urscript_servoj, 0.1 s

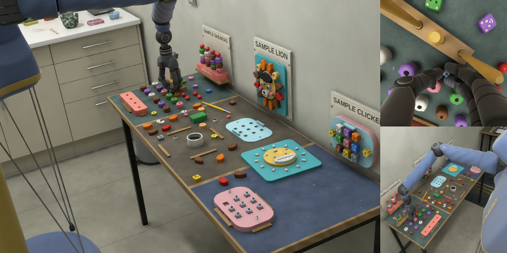R joints 87 27 -116 88 -63 -2 -129, 799 -150 826, 0 0 -100, 17 -99 0, 2, tips 0 -12 177, 15 11 178, -15 12 178. Torso joints 822. Base. Camera -620 -1880 1735, 59 67 -45, 71 -70 -11
servoj([1.5205, 0.4742, -2.0246, 1.5278, -1.0957, -0.0278, -2.2503])
rq_move(252)
set_thumb([0.000, -0.012, 0.177])
set_index([0.015, 0.011, 0.178])
set_middle([-0.015, 0.012, 0.178])
set_torso([0.822])
set_base([0.000, 0.000, 0.0000])

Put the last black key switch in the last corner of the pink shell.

servoj([1.5391, 0.4827, -2.0170, 1.5467, -1.1121, -0.0203, -2.2418])
rq_move(255)
set_thumb([0.000, -0.005, 0.174])
set_index([0.015, 0.005, 0.175])
set_middle([-0.015, 0.005, 0.176])
set_base([0.000, 0.000, -0.0002])
